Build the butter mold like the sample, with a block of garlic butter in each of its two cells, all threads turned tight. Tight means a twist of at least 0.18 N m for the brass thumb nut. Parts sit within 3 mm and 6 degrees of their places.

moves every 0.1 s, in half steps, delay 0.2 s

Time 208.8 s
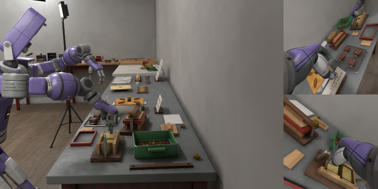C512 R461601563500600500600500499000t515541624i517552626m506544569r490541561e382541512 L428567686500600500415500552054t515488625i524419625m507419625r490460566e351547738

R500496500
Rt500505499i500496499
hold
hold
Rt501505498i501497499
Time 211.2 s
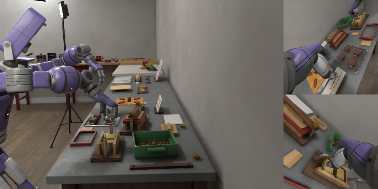C512 R460594565499599484600501498016t514524626i517566629m506543572r490541564e385538515 L428567686500600500415500552054t515488625i524419625m507419625r490460566e351547737

R486446539436508505500i499510497e547444612
R482468549440508504500t501499500i500505498e543460618
R478490555448506504500i500504498
R482498547462504502500t500501500i500504498
R487504529476502503500t500501500i500503498
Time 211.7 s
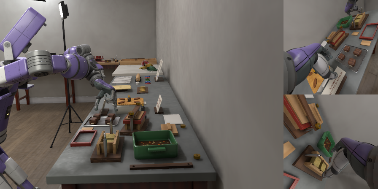C512 R457580573494577437600500491054t515498624i515591628m506543574r490540566e396525539 L428568686500600500415500552054t515488625i524419625m507419625r490460566e351547737

R494502512t500501500i500503498
Rt500501500i499503497
R500500500500500500500
Ri500502498
Ri500502499 B500501500
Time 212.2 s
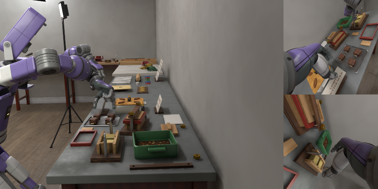C512 R454580578492567426599500489053t515500624i515591627m506543574r490540566e400524552 L428567686500600500415500552054t515488625i524419625m507419625r490460566e351547737

B500506500
B500513500
B500522500
B499528500
B499531501
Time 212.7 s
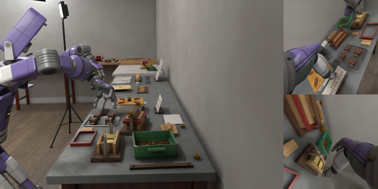C512 R454580580492567426599500489053t515500624i515593625m506543574r490540566e400524555 L428567689500600500415500552054t515488625i524419625m507419625r490460566e351547740

B499530501
B500526500
B500518500
B500509500
hold
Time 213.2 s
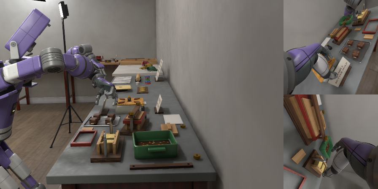C512 R454580596492567426599500489053t515500624i515593625m506543574r490540566e400524569 L427568705500600500415500552054t515488625i524419625m507419625r490460566e350547754

hold
hold
hold
hold
hold
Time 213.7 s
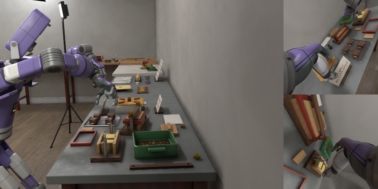C512 R454580597492567426599500489053t515500624i515593625m506543574r490540566e400524571 L427567705500600500415500552054t515488625i524419625m507419625r490460566e350547757

hold
R500544498
R500590498
R500616498e518564511
R500612498e513558513
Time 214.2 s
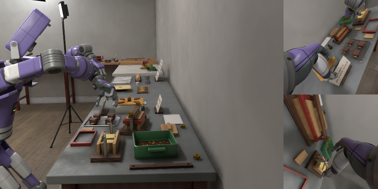C512 R454585597492567426599500489053t515500624i515593625m506543574r490540566e400526572 L427567706500600500415500552054t515488625i524419625m507419625r490460566e350547757

R498586500
R498564500
R500536500
R500524500
R500510500
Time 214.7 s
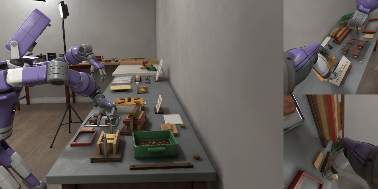C512 R454608597492567426599500489053t515500624i515593625m506543574r490540566e403539574 L427567706500600500415500552054t515488625i524419625m507419625r490460566e350547757

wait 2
Rt500504500i500497500
hold
Rt500509501i500491501m500500498r500500499
Rt500501500i500499500m500501500r500500501
Rt500507500i500494500m500500499r500500499
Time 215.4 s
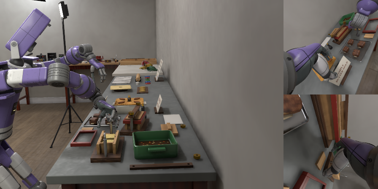C512 R454610597492567426599500489051t515502624i515592625m506543574r490540566e404542575 L427567706500600500415500552054t515488625i524419625m507419625r490460566e350547757

R502504500t500498500i500502500m500500501r500500501
R502510500t500499500i500501500
R500514502500502500500
R500514502
R500512500
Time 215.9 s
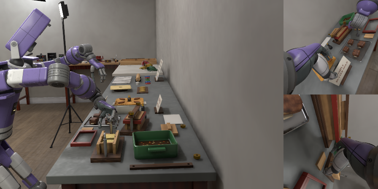C512 R454611597492567426599500489044t515506625i515588626m506543574r490540566e404542575 L427567706500600500415500552054t515488625i524419625m507419625r490460566e350547757

R500512500
R500512500
R500512500
R500512500
R500512500
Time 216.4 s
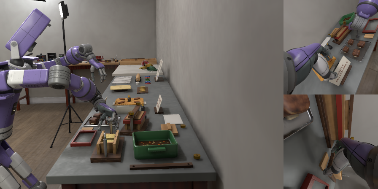C512 R454614597491567426599500488046t515505625i515588626m506543574r490540566e404545576 L427567706500600500415500552054t515488625i524419625m507419625r490460566e350547757

R500512500
R500512500
R500512500
R500512500
R500512500e500502502
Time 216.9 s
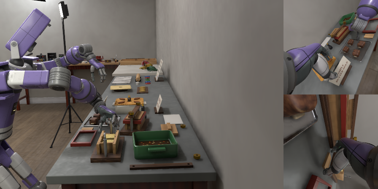C512 R454617597491567426599500488046t515505625i515588626m506543574r490540566e404547576 L427567706500600500415500552054t515488625i524419625m507419625r490460566e350547757

R500510500e500498504
R500504500
Rt501501500i501499500
Rt501505500i501495500m500500499r500500498
Rt501509500i501491500m500500497r500500497
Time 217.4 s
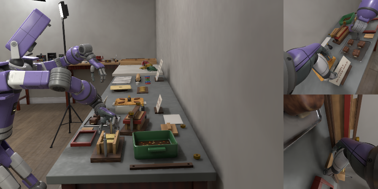C512 R454619597491567426599500488046t514505625i514588626m506543574r490540566e404547577 L427567706500600500415500552054t515488625i524419625m507419625r490460566e350547757

Rt501515500i501485500
Rt502518499i502482499m500500497r500500497
Rt502518498i502482498m500500497r500500497
Rm500500497
Ri502482498m500500497r500500497
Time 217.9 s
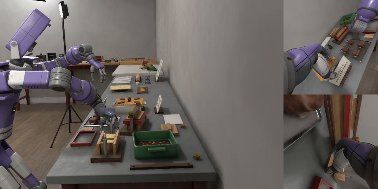C512 R454619597491567426599500488036t514512625i515583626m506543571r490540563e404547577 L427567706500600500415500552054t515488625i524419625m507419625r490460566e350547757

Rm500500497
Rm500500497r500501497
R500482498502500500500
R500450494506500498500m500500497r500501498
R503412482520498497500
R501386468536496495500m500501498r500501499e468420399
R502372456546496494500e451422378
